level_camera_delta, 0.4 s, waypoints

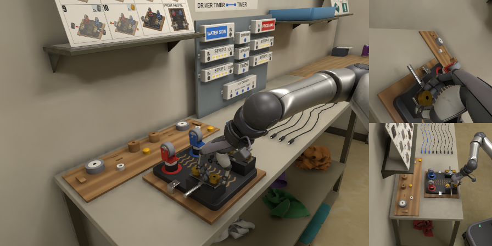R 52 349 474, 2 100 -2, -82 2 58, 29, tips 13 18 104, 20 60 106, 5 60 105, -8 34 55. Base. Camera 426, -2 40 92, 100 5 0

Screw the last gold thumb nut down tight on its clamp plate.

R499500500500374502501t499501500i500500500m500499500r500500499 B500500500
